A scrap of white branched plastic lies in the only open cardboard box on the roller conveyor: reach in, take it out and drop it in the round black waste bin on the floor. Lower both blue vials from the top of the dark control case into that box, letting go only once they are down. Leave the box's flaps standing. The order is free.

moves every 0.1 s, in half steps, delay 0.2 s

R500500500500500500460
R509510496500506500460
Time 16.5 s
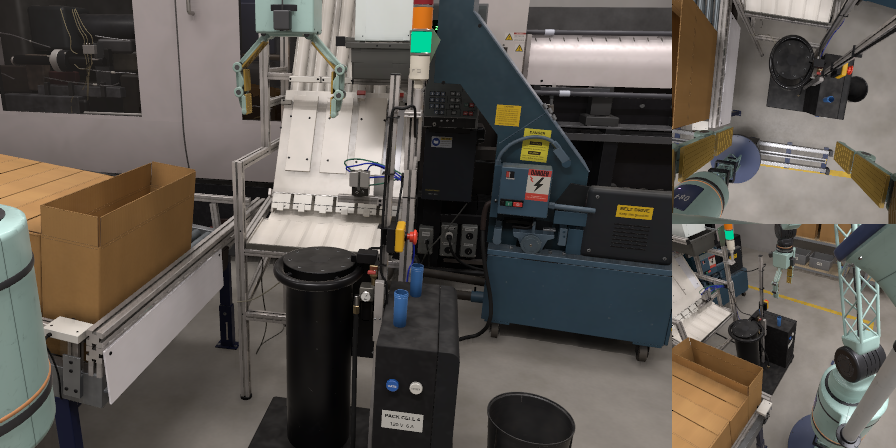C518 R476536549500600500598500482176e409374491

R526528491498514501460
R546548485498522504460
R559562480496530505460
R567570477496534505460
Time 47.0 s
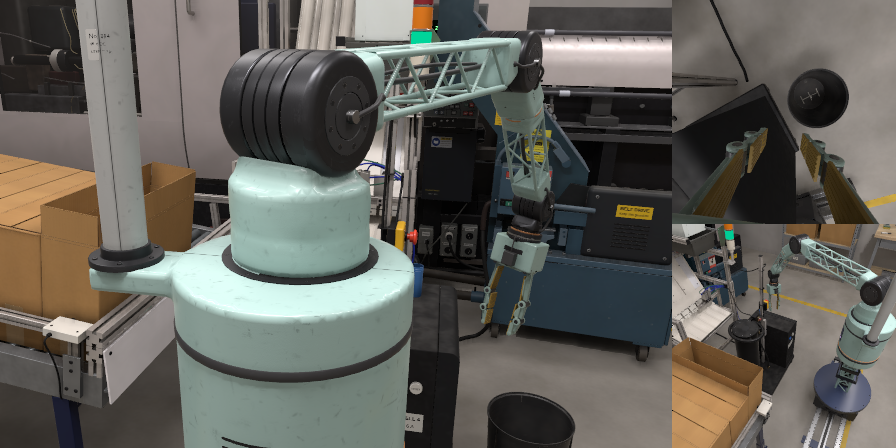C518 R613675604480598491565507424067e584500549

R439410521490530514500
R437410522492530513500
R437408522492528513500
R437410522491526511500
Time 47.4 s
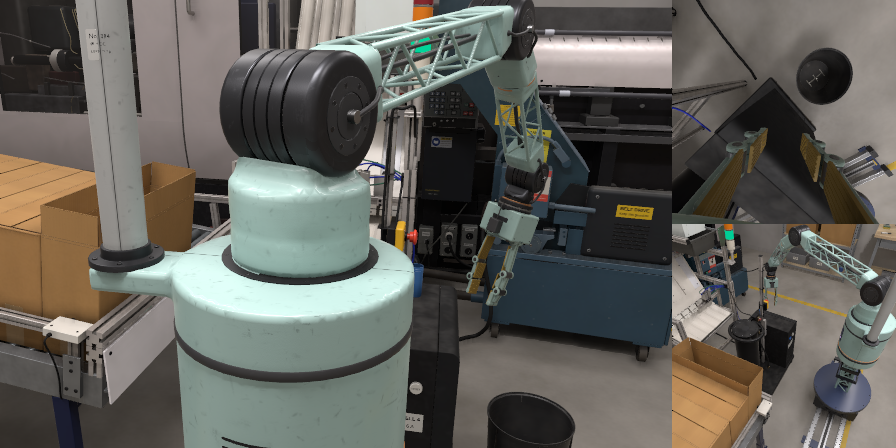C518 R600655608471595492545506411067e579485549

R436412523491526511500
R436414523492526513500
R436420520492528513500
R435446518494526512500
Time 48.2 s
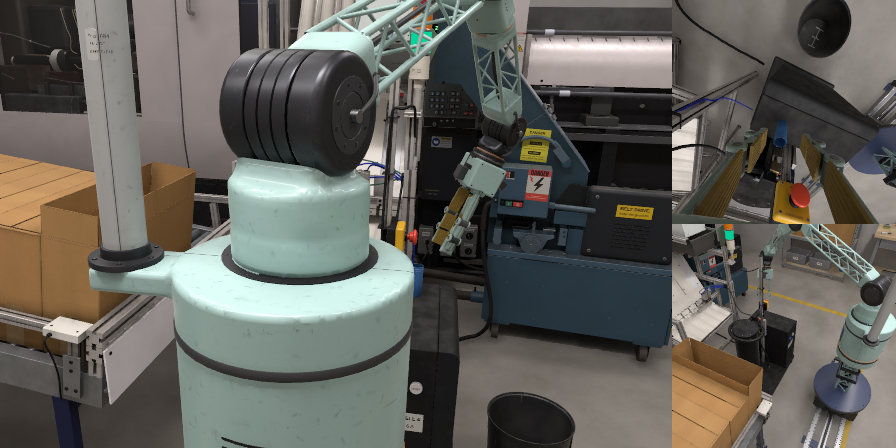C518 R572627616459591496509500400067e566463550

R490516500
hold
R503500501
hold
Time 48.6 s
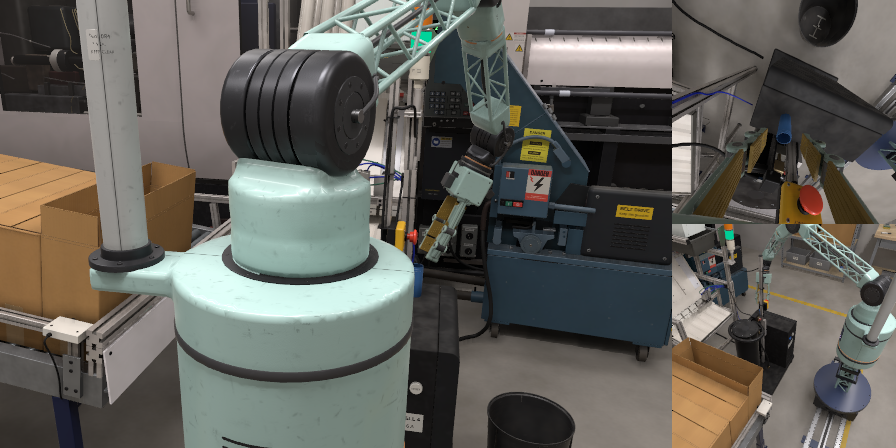C518 R567632616458591496509500400067e565466552

R494512499
R486530497
R477548499
R474556498
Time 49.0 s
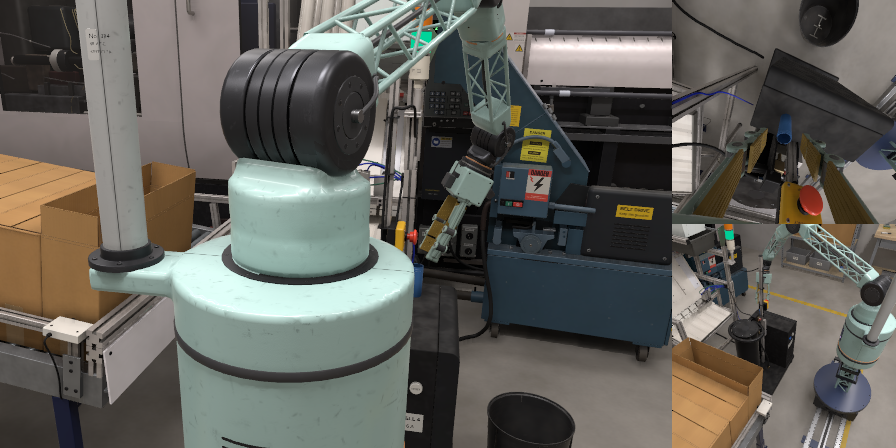C518 R567634616458591497509500400067e565468553

R474556498
R479548498
R484532499
R492514498
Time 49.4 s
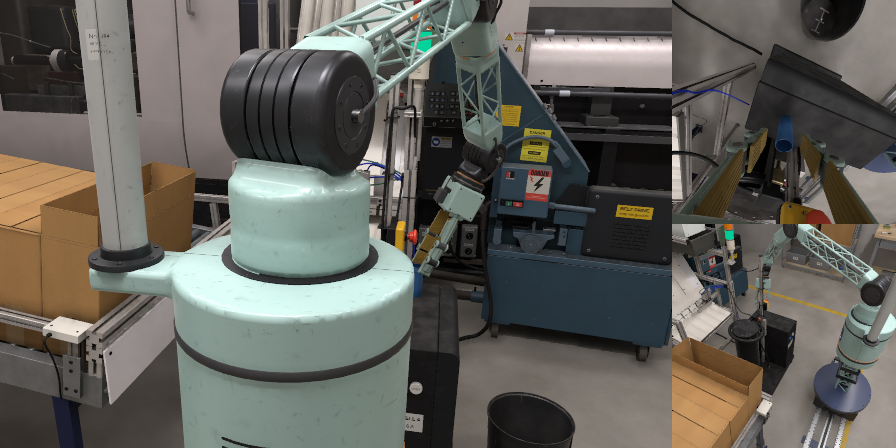C518 R561645616458591496509500400067e563476556

hold
R500500500
hold
R500500500500500500460
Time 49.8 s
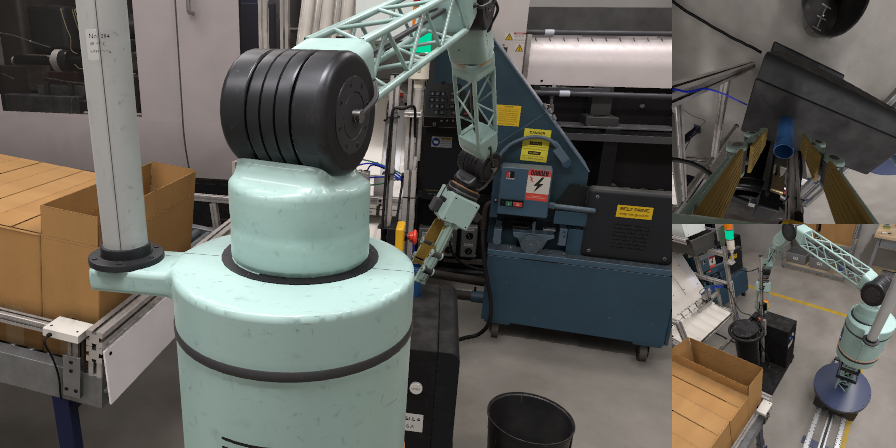C518 R560648616458591497509500400067e563477556

R500500500500500500460
R500500500500500500460
R500500500500500500460
R500500500500500500460
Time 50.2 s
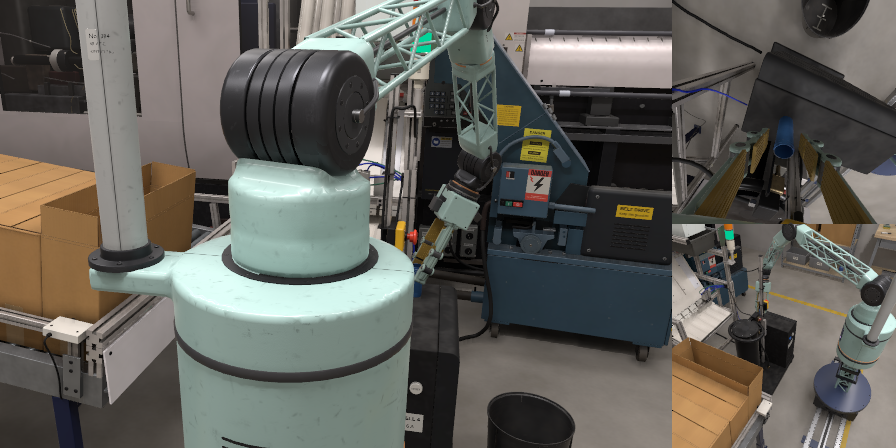C518 R560648616458591497509500400047e563477556

R500500500500500500467
hold
hold
R503486501
R508460502
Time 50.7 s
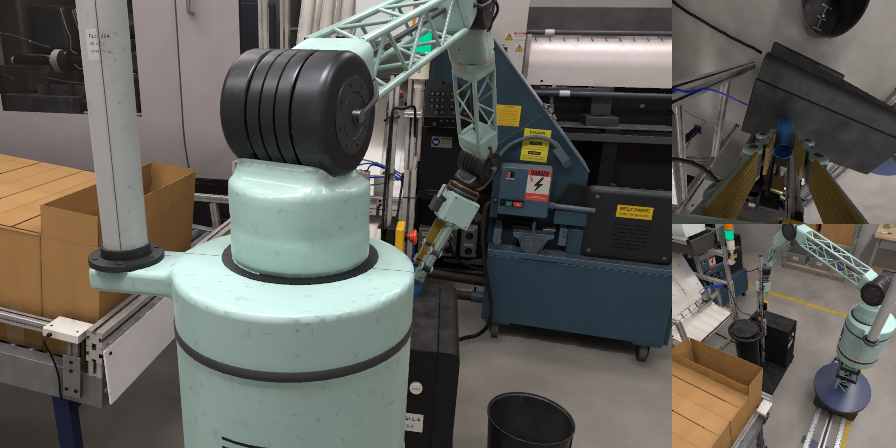C518 R560648616458591497509500400032e563477556

R518430497
R525410495498500501500
R534404479498498501500
R544410462498494501500
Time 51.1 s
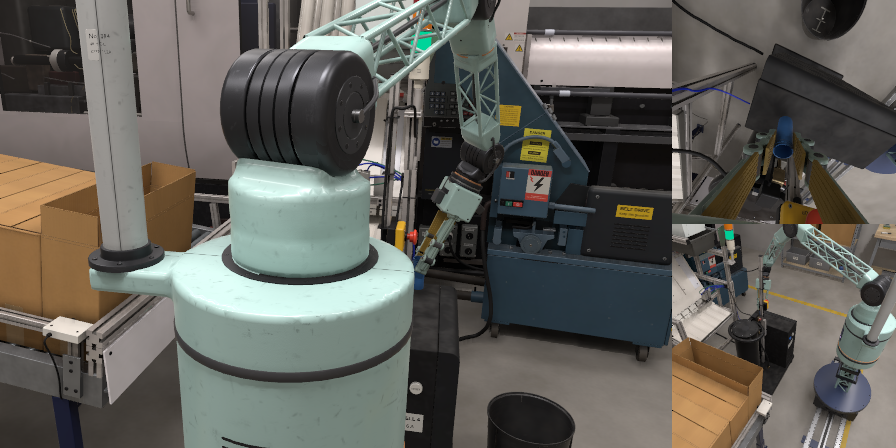C518 R562638615459591498508501400032e563466552

R552426442499488503500
R558448426501478502500
R558468411501474502500
R554480402500474500500
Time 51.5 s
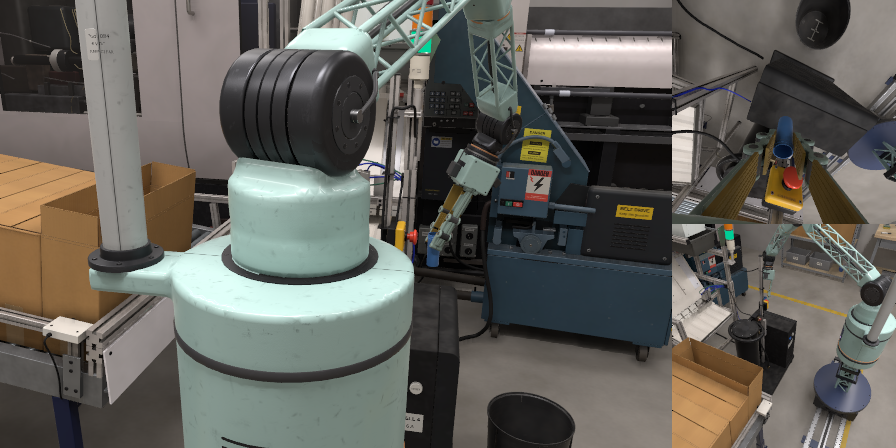C518 R572620606459591497514503401032e568451543

R534484398500476500500
R504478397499476498500
R468470408499476498500
R434468426497476499500
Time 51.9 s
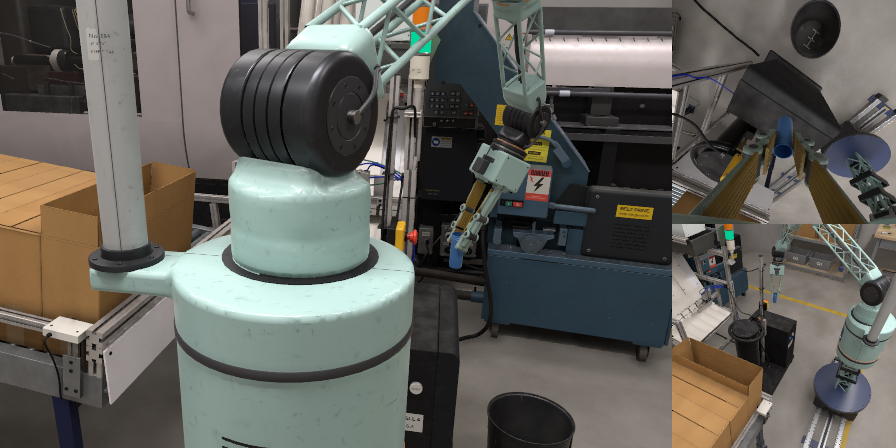C518 R581615585459591493531507405032e574442533

R411468445496478501500
R400468458494482502500
R397468464497486502500
R395468468498486504500
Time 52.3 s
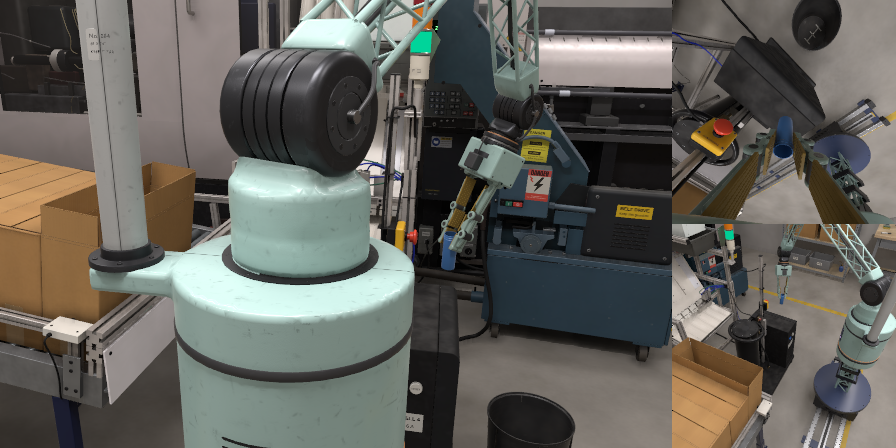C518 R567608570462592489545508411032e564428530

R397468467498488504500
R397468467496488505500
R396468465497488507500
R396468465499488506500
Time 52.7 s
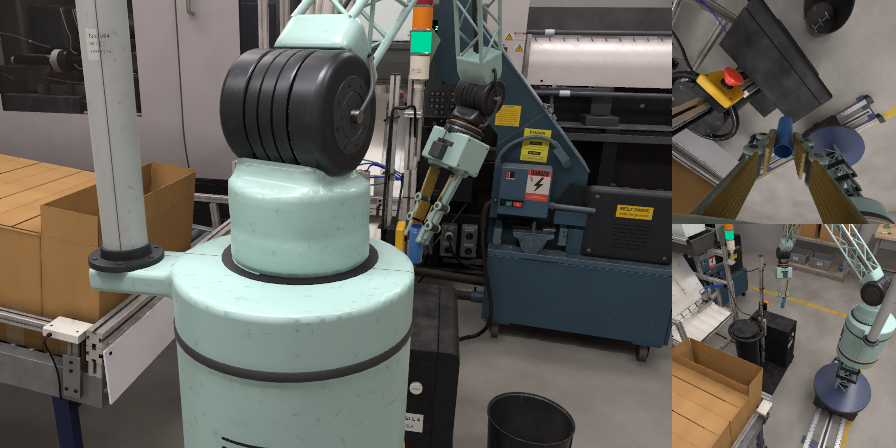C518 R545602563463592485553507415032e549417529

R397468467499488506500
R395468468499488506500
R395470468498488504500
R395470471498488504500
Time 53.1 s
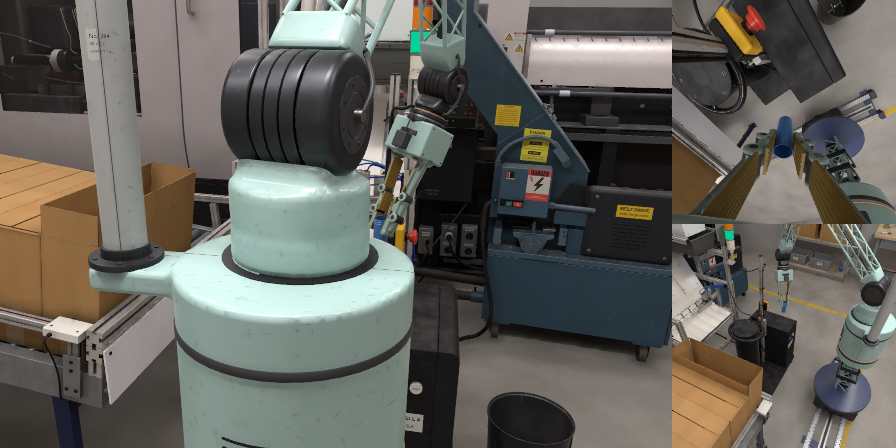C518 R523595556464592482560508421032e533408528

R392470475499488506500
R392470478499488506500
R391472480499488506500
R391474483499488506500
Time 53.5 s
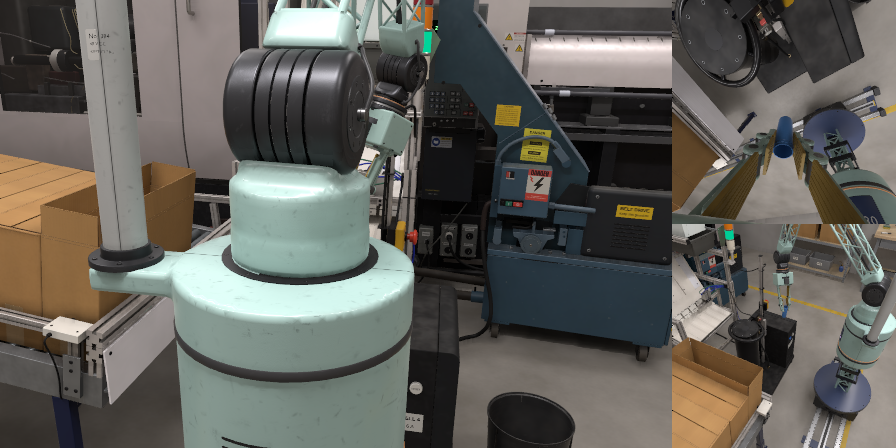C518 R500588550465591479567509426032e516400525

R390474486498486508500
R390474489500486507500
R391474493500488507500
R388476497499488506500
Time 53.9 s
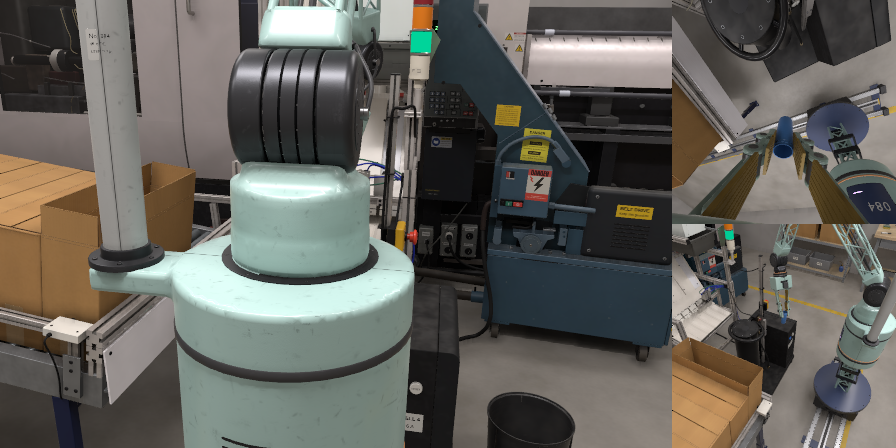C518 R477582546467591476574509433032e498395522

R389476502499486506500
R389478504499486506500
R388480507499486506500
R388480510500486507500
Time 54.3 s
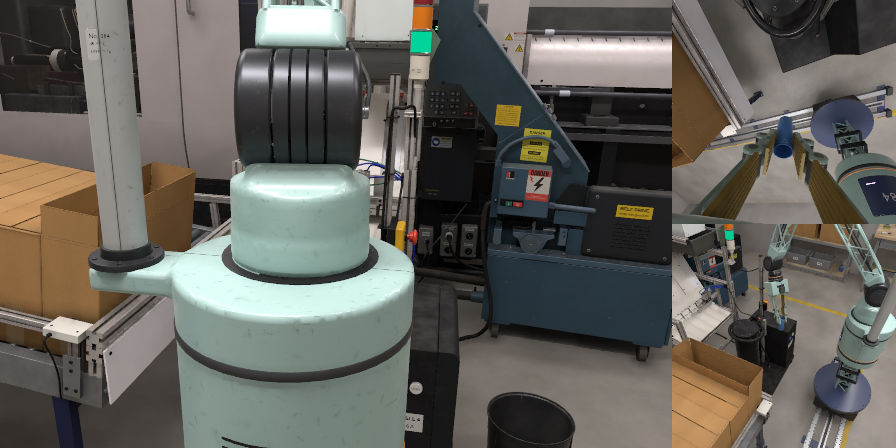C518 R453577545469591472581509441032e481393519

R387482513500488507500
R389482516502488506500
R387484520501486504500
R388484522499486506500
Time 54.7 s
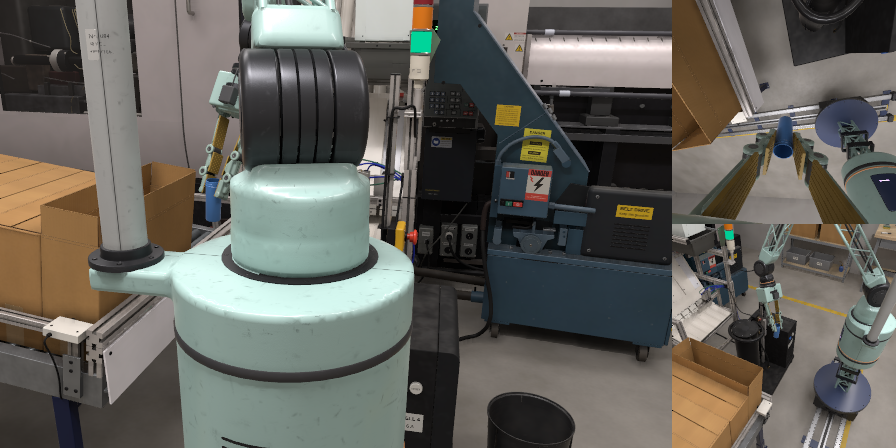C518 R430573547471591469586510450032e465393517

R389486526499486506500
R391488529502488506500
R391490532502488506500
R392490534501486504500
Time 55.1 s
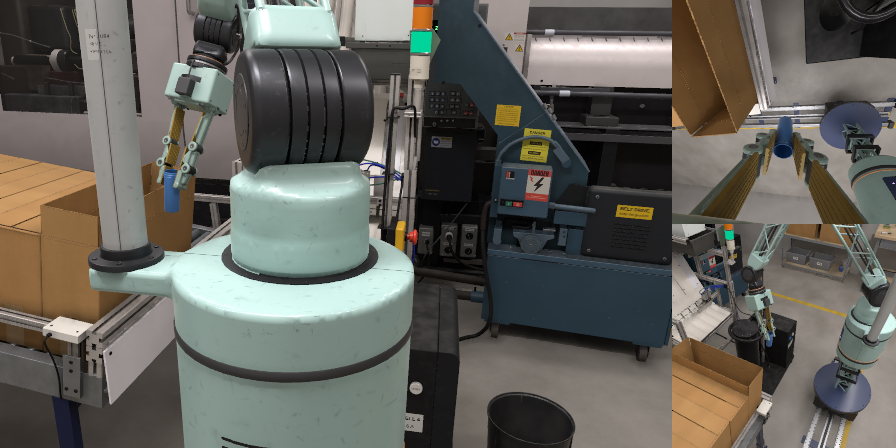C518 R406569552475591465591510461032e450397517

R391490536501486504500
R390490538501486504500
R394490537502486506500
R396492536502488506500
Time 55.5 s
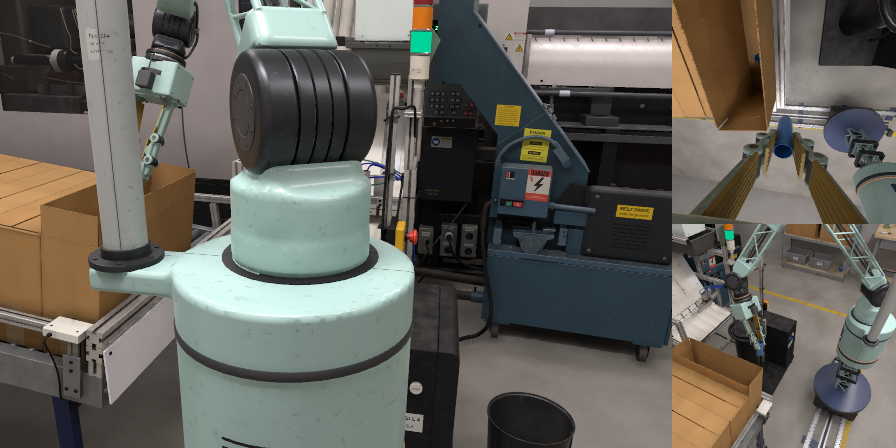C518 R383566559479590463595510471032e436405520

R410494531501490504500
R431496524501492504500
R459498514
R480500506
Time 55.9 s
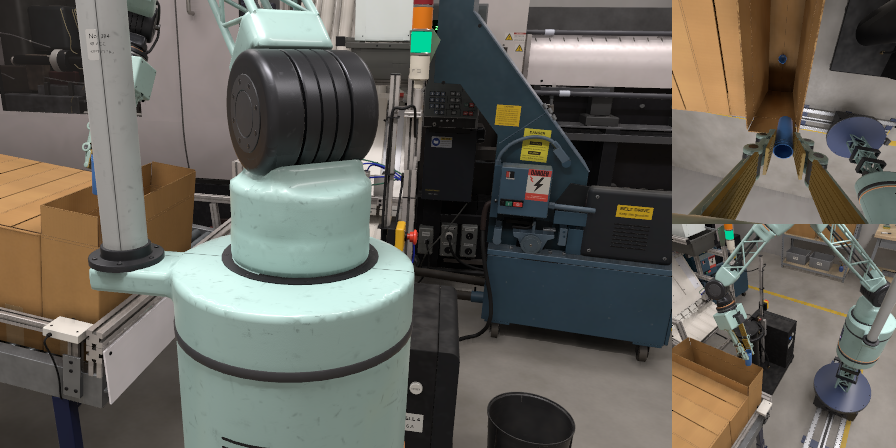C518 R363564566483590461598510481032e425413522

R494502502501500504500
hold
hold
R498524501
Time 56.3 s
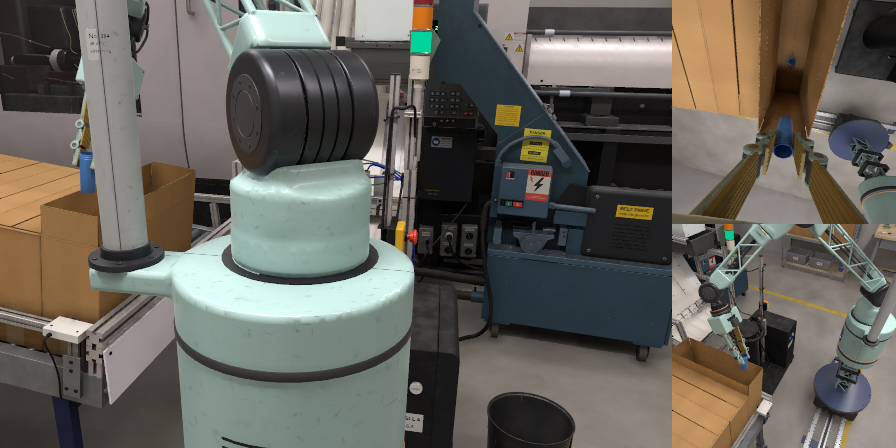C518 R359564568481590461597513482032e424414523

R494552502
R488582504
R487594502
R487604502
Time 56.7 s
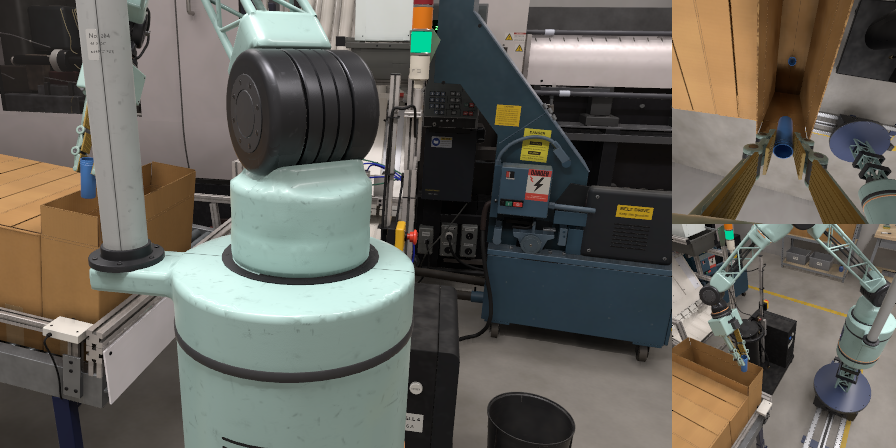C518 R359572568481590460598513482032e421420527

R487604502
R486606505
R486606505
R486606505
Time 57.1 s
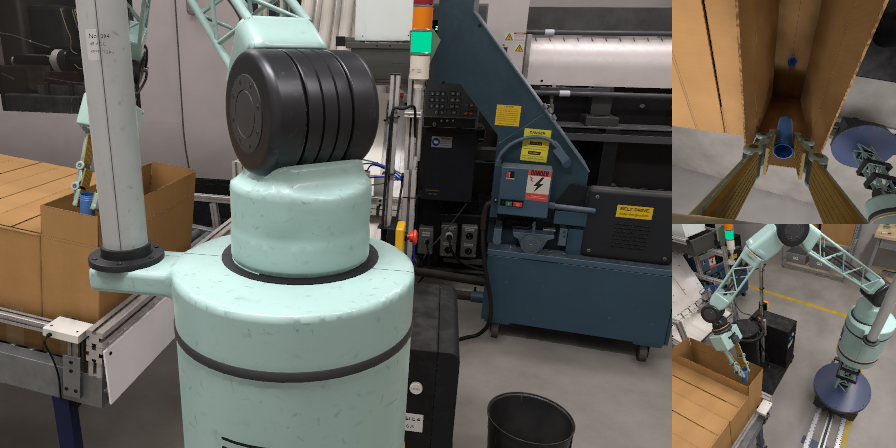C518 R356594568481589459598512482032e415435535

R485604503
R486604505
R486606505
R485606503
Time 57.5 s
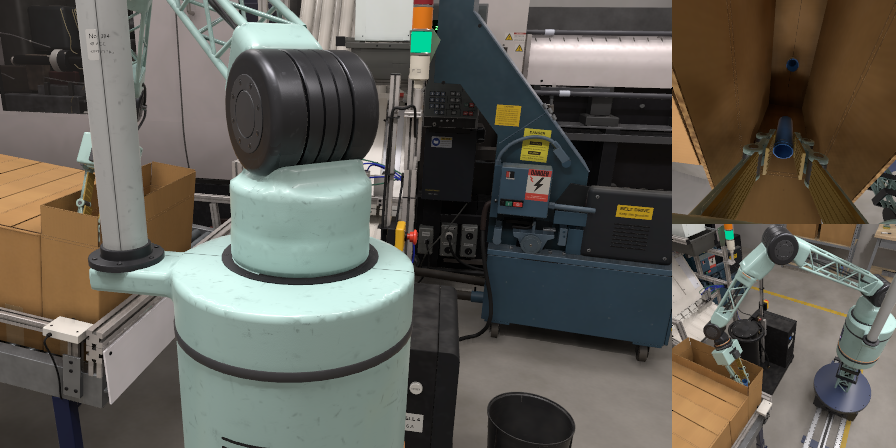C518 R353617569482589459598512482032e409452541

R485606503
R485604503
R485602503
R488592504
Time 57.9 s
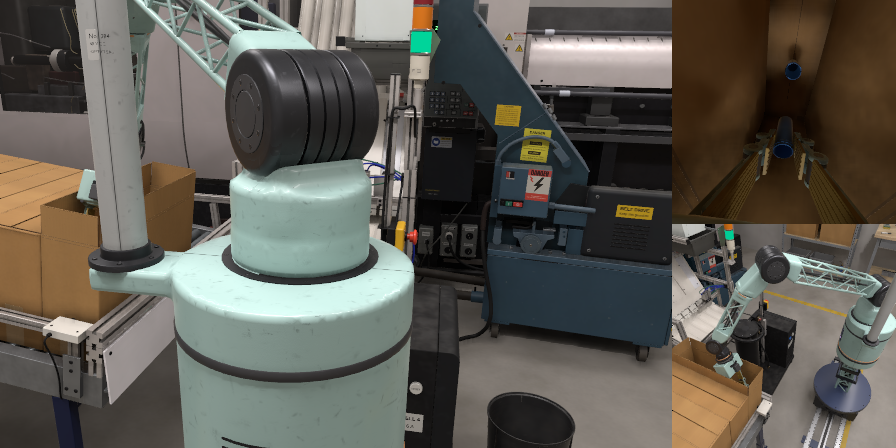C518 R350640570482589459598512483032e403471547

R491578504
R492554503
R494536502
R497524502
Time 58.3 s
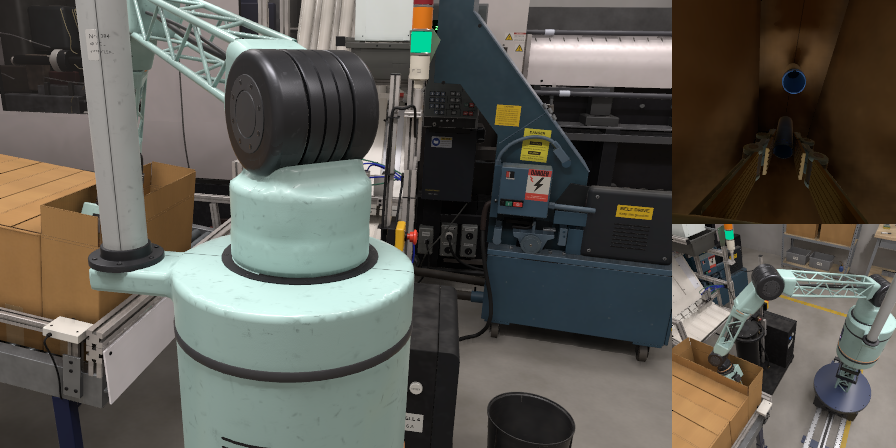C518 R348658570482590459598512482032e400486549

R498520501
R498512501
hold
hold
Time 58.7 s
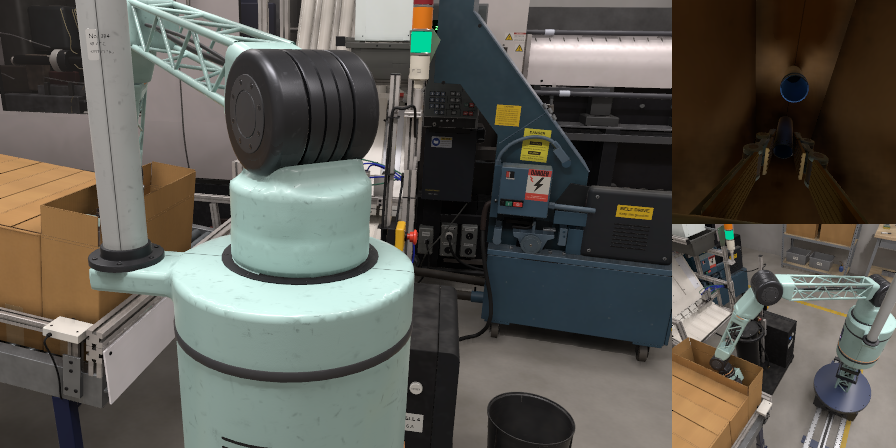C518 R347663570481590460598513482032e400489550

R500500500500500500500
hold
hold
hold
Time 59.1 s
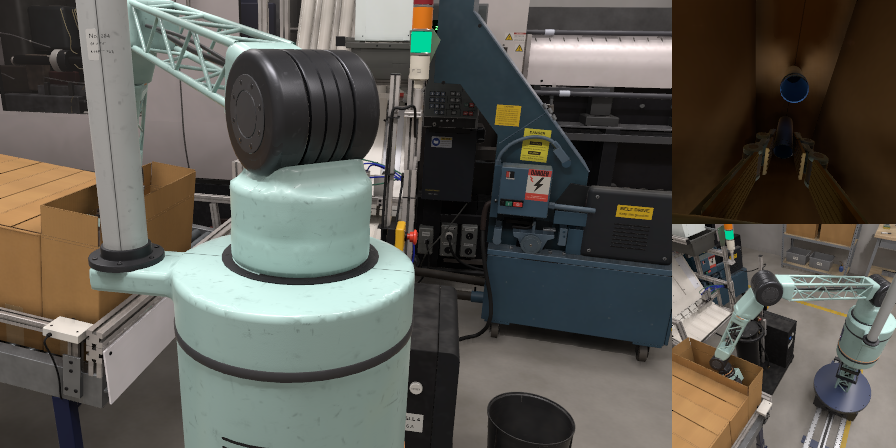C518 R347663570481590460598513482032e400489550

hold
hold
hold
hold
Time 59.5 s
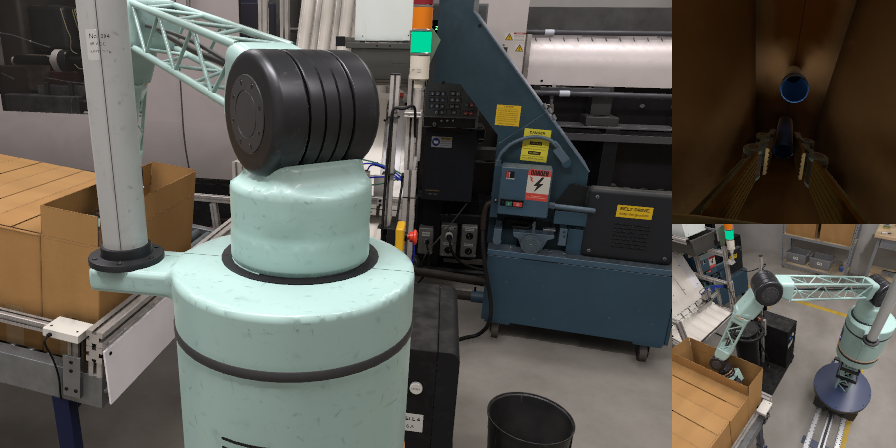C518 R347663570481590460598513482032e400489550

R500500500500500500520
hold
hold
hold
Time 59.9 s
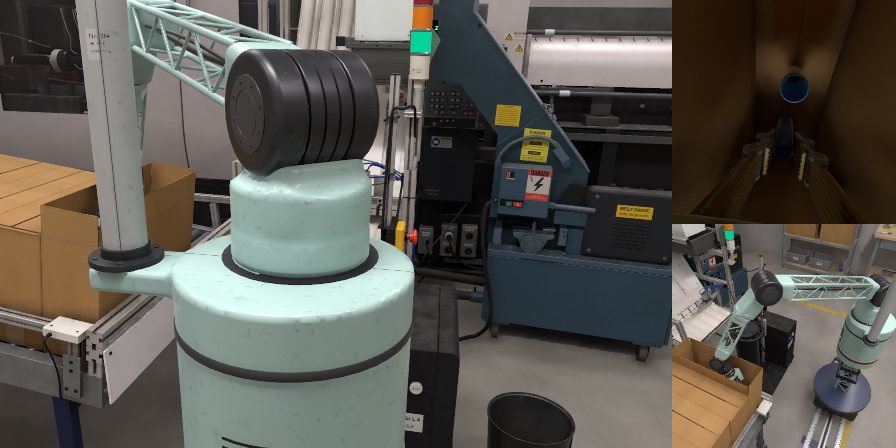C518 R347663570481590460598513482037e400489550

R500494500
R503476501503500501500
R504450499
R509422499
